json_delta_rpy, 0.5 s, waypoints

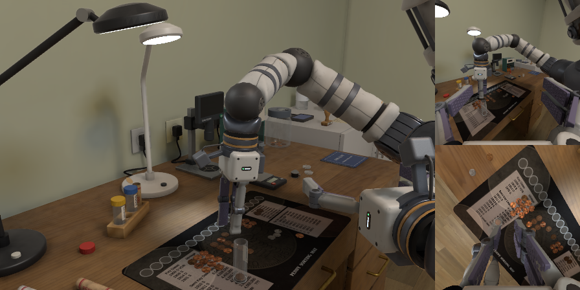R 460 -152 117, 8 0 -100, 7 -100 1, 26. L 355 75 278, -12 -99 -7, -99 12 2, 120. Camera 641 505 474, -21 -93 -29, -97 22 0

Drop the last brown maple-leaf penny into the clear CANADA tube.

{"right": {"position": {"x": 4.9, "y": -133.2, "z": -63.0}, "rotation": {"roll": 2.1, "pitch": -24.0, "yaw": -14.5}}, "left": {"position": {"x": -0.2, "y": -0.6, "z": 0.0}, "rotation": {"roll": 0.1, "pitch": 0.0, "yaw": 0.0}}}
